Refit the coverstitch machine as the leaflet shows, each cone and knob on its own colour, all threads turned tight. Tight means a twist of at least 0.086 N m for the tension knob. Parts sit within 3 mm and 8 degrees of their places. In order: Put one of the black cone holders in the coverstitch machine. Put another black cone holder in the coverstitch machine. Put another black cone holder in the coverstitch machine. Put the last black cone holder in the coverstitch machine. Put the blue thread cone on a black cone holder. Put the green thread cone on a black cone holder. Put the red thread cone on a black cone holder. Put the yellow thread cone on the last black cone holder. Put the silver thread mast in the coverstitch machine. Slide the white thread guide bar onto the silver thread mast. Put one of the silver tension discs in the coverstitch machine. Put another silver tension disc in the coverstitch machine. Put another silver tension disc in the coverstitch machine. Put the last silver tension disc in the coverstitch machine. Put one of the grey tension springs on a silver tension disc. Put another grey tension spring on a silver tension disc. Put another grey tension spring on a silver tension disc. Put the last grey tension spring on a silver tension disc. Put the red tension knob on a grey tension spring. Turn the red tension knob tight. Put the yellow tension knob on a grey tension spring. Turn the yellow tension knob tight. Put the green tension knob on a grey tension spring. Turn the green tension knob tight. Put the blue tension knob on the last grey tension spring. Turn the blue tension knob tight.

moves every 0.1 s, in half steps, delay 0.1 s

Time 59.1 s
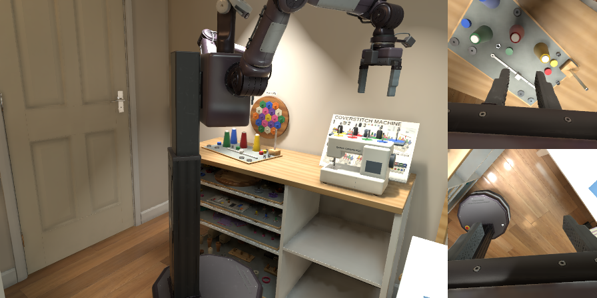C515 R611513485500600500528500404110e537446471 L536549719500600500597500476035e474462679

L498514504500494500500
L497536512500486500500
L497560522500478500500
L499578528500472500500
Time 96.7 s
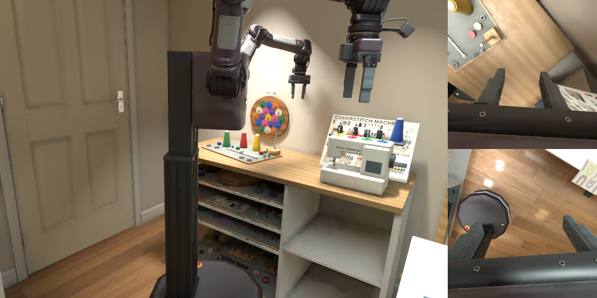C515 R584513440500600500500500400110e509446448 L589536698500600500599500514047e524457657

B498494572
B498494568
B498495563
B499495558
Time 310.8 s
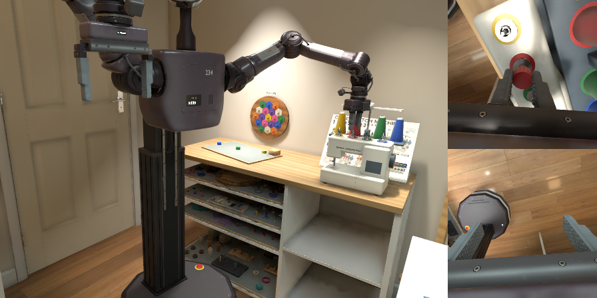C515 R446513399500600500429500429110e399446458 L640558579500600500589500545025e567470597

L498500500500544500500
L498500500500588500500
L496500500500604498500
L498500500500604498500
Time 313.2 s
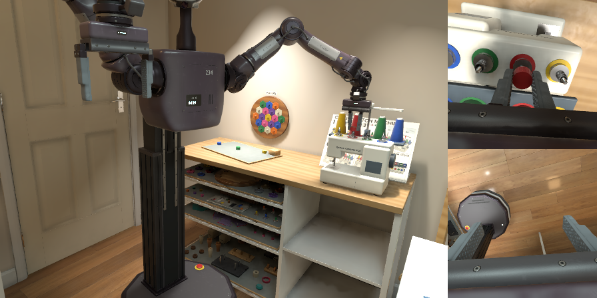C515 R446513399500600500429500430110e399446458 L640558580500600500425500566025e562458583

L498500500500502500500
hold
L498500500500498500509
hold
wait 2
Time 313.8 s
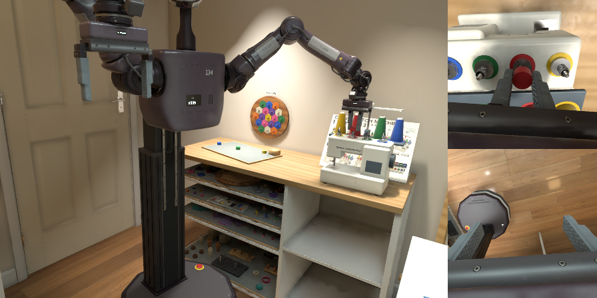C515 R446513399500600500429500429110e399446458 L640558580500600500428500569025e562458583

hold
hold
L498498502500492500500
L498496502500456500500
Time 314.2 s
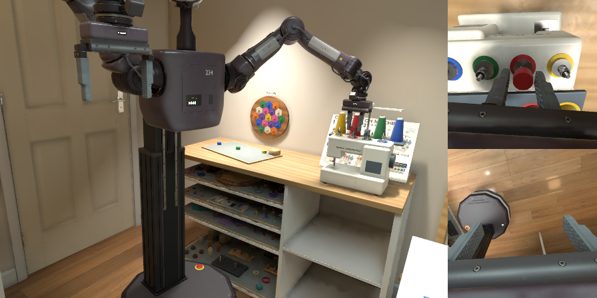C515 R447513399500600500429500430110e399446458 L640559580499600500426500567034e563458583

L498496500500418498500e507514525
L496498501500400498500
L496498501500398500500
L498498502500398500500
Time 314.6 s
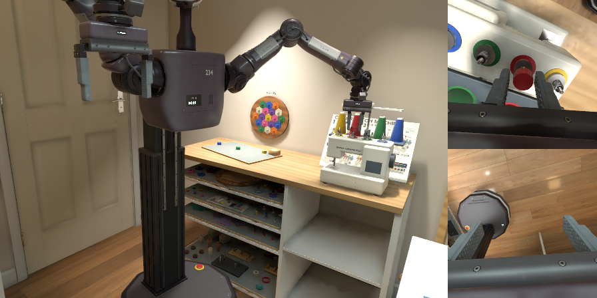C515 R446513399500600500429500430110e399446458 L640559580500600500400500503034e563461589

L498498500500400500500
L498498500500400500500
L496498500500398500500
L496498501500398498500
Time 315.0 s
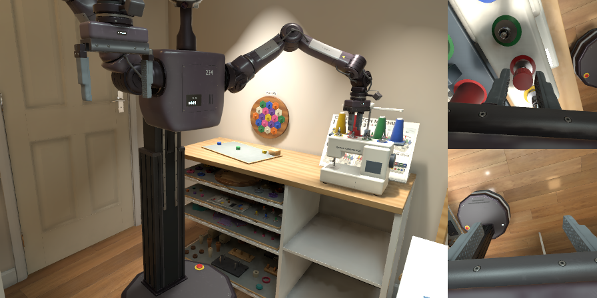C515 R447513399500600500429500430110e399446458 L640559580500600500421500439034e565465593

L496498501500400500500
L498496500500400500500
L498498500500400500500
L498498500500398500500
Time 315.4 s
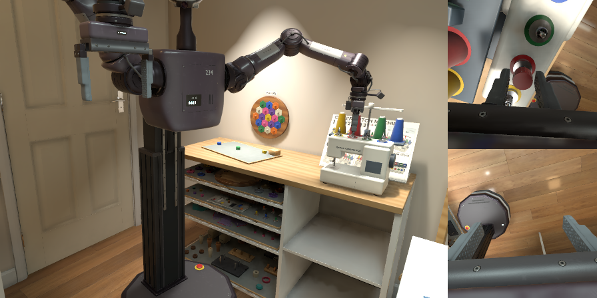C515 R447513399500600500429500430110e399446458 L640558579500600500496500400034e567470597

L496498501500398500500
L496498501500400500500
L498498500500400500500e506514501
L498498500500398500500e500502496
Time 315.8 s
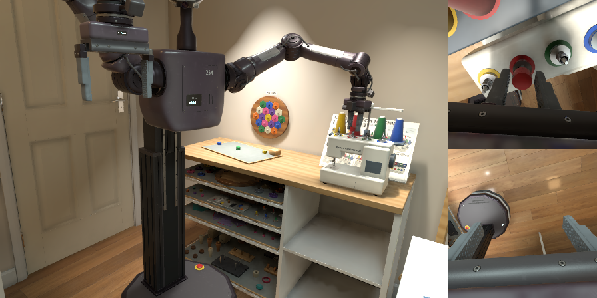C515 R447513399500600500429500430110e399446458 L640558580500600500560500420034e568474599

L496498501500398498500e501496494
L496498501500400500500
L498496500500398500500e503500492
L498498500500398500500e503496490
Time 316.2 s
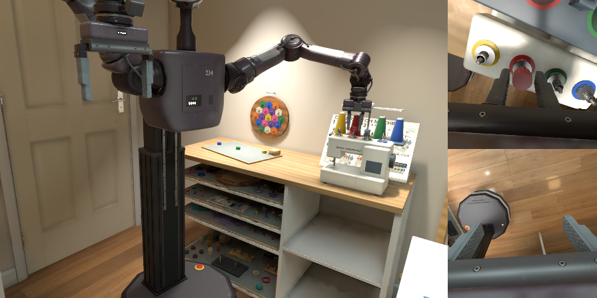C515 R446513399500600500429500430110e399446458 L640558580500600500599500486034e568473599

L496498500500398500500e503500494
L496498501500398500500e502502496
L498498502500398500500e503500494
L498498502500400500500e503502494
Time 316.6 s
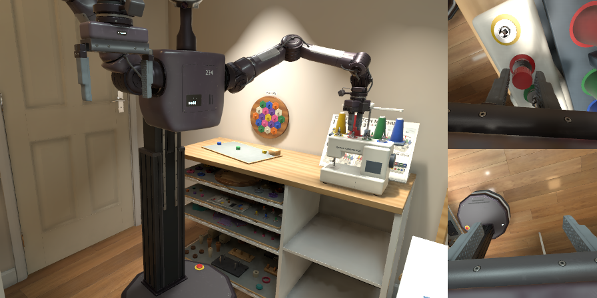C515 R447513399500600500429500430110e399446458 L640558579500600500580500560034e568473599

L496498501500406500500e501500494
L496498501500442500500
L496496500500480500500
hold
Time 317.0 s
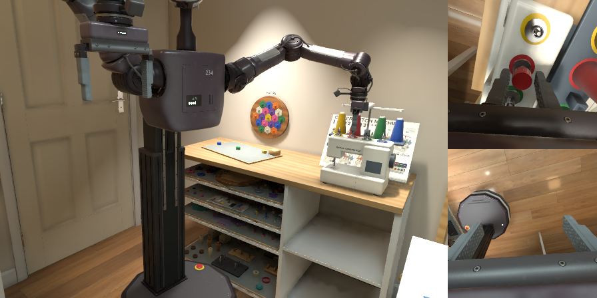C515 R447513399500600500429500429110e399446458 L640558580500600500537500593034e568473599

hold
L498500502500502498497
hold
L496498500500500500500
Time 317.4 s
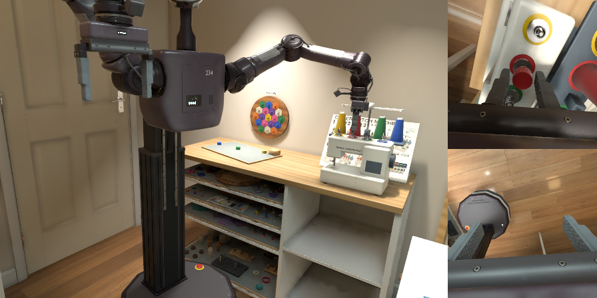C515 R447513399500600500429500430110e399446458 L640559580500600500536500593034e568473599

L496496500
hold
L498498502500500500497
hold
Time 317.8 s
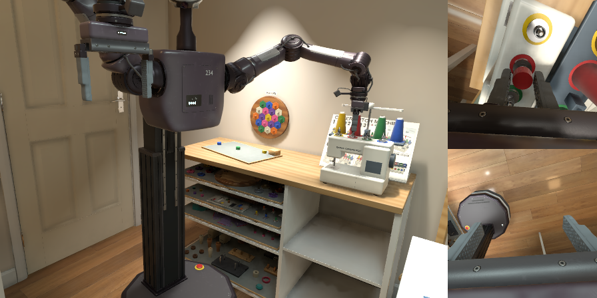C515 R447513399500600500429500429110e399446458 L640558579500600500536500593028e568473599

L496498500500500500497
hold
L496498501500500500497
hold
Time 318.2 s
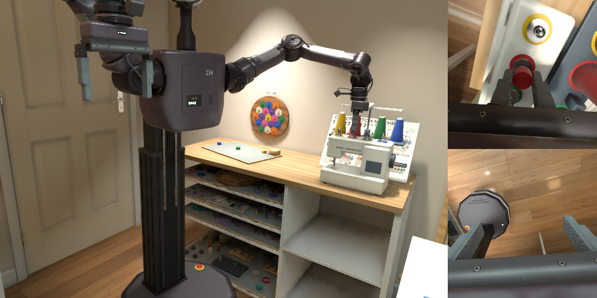C515 R447513399500600500429500430110e399446458 L640558580500600500536500593025e568473599

hold
L496498501500508500500
L496498500500544500500
L496498500500584500500
L496498500500600500500
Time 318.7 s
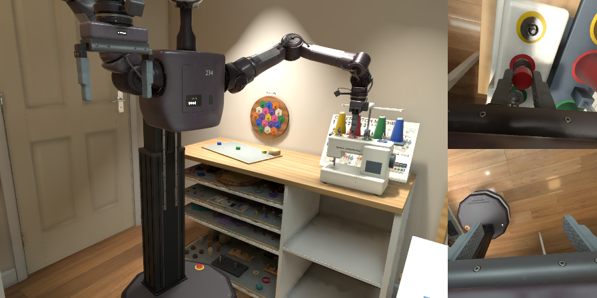C515 R446513399500600500429500430110e399446458 L640558579500600500572500569025e567472598

L496498501500602500500
L496498501500604500500
L498498502500604500500
L498498502500604500500
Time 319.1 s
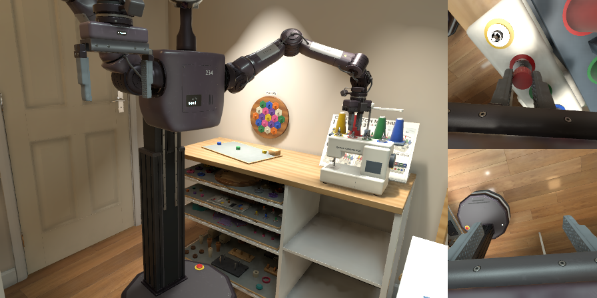C515 R446513399500600500429500430110e399446458 L640559579500600500600500497025e566467595

L498498502500604500500
L498498502500604498500
L498498502500604498500e492476471
L498498502502602500500
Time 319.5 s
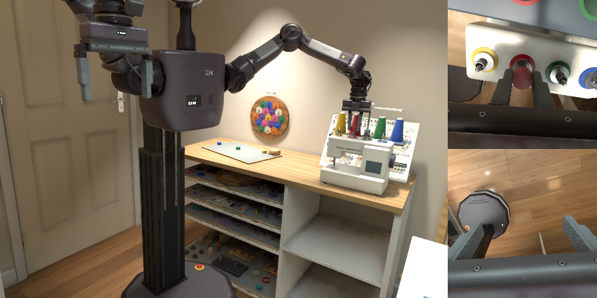C515 R446513399500600500429500429110e399446458 L640559579500600499574500432025e564462590

L498498502502602500500
L498498502500604500500e498492484
L500498502500604500500e501498494
L500498502500602498500e502502496
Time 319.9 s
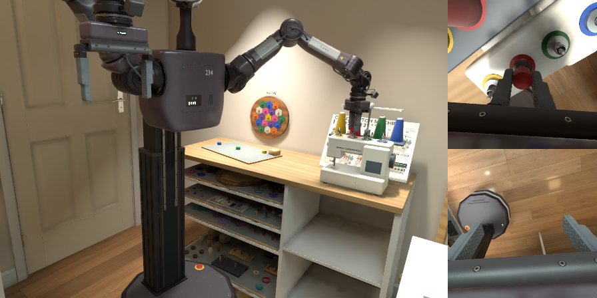C515 R446513399500600500429500429110e399446458 L640559580499600500503500400025e563460586

L500498502500602498500e502502498
L500498502500604500500e502504496
L500498500500604500500e502502496
L500498500500604500500e503502494
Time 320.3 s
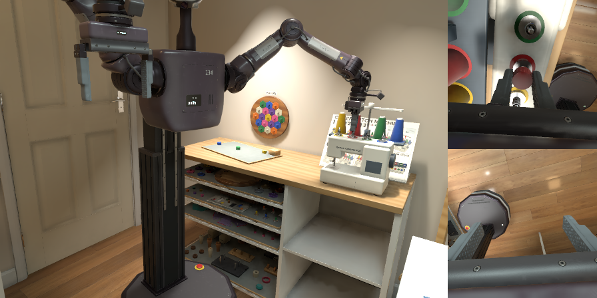C515 R446513399500600500429500430110e399446458 L640559580500600500424500435025e563460586

L500498500500604500500e503502494
L500498500500604500500e502502496
L498498500500604500500e502502496
L498498500500604500500e502502496
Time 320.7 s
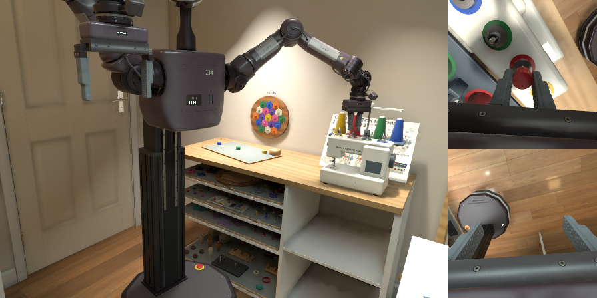C515 R447513399500600500429500429110e399446458 L640559580500600500400500509025e563459586

L498498500500604500500
L498498500500604500500
L498498500500596500500e499496480
L498498500500558500500
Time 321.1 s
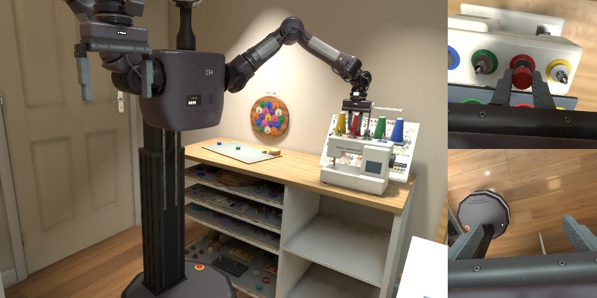C515 R446513399500600500429500429110e399446458 L640559580500600500428500570025e562458583

L498498500500520500500
hold
hold
L498498500500500500509
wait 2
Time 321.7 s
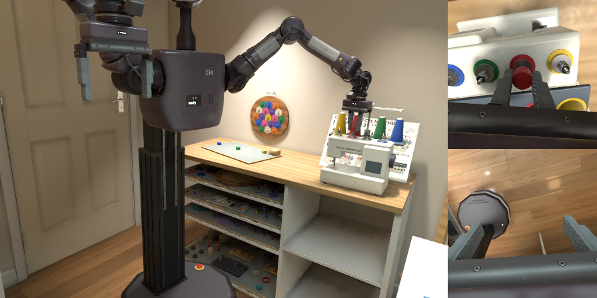C515 R446513399500600500429500430110e399446458 L640559580500600500435500576025e562458582

hold
hold
hold
L496498501500492500500
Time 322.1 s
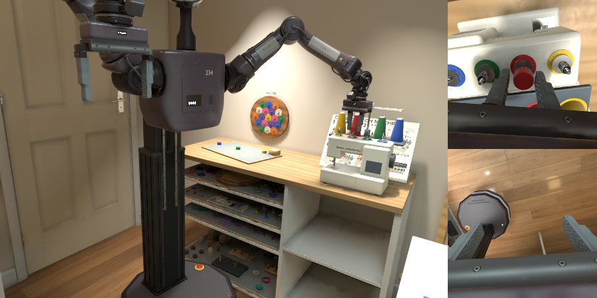C515 R447513399500600500429500430110e399446458 L640559579500600500434500575034e562458582

L496498501500454498500
L498498502500416498500
L498498502500400500500
L498498502498396500500
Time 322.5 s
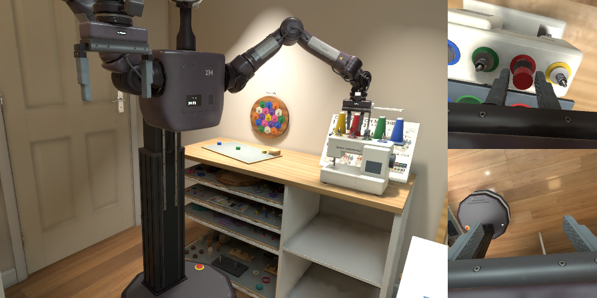C515 R446513399500600500429500430110e399446458 L640559580500600500402500522034e563459586

L498498500498396500500
L496498500500396500500
L496498501500396500500
L498498502500396500500
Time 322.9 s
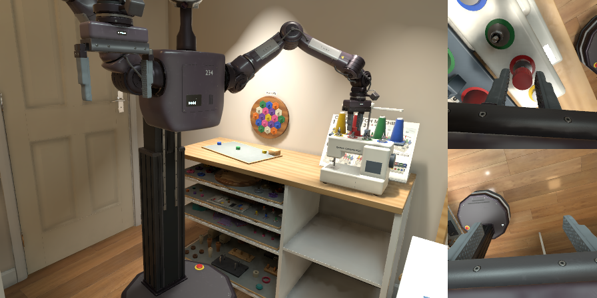C515 R447513399500600500429500430110e399446458 L640559580500600500412500453034e564463591

L498500500500398500500
L498500500500398500500
L496498501500396500500e512528518
L496498501500396500500
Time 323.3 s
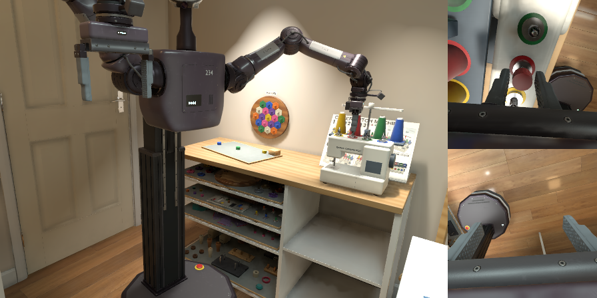C515 R447513399500600500429500430110e399446458 L640559580500600500472500404034e566468596

L496498501500396500500
L498498500500396500500
L498498500500398500500
L498498502500398500500e506512501
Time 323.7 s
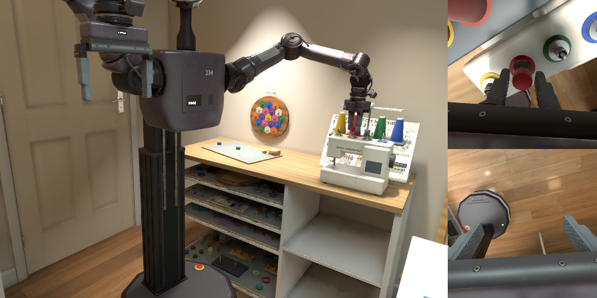C515 R447513399500600500429500430110e399446458 L640559580500600500549500413034e568473599

L496498501500396500500e502502496
L496496500500396500500e503500494
L496496500500396500500e503500494
L498498500500396500500e503500494
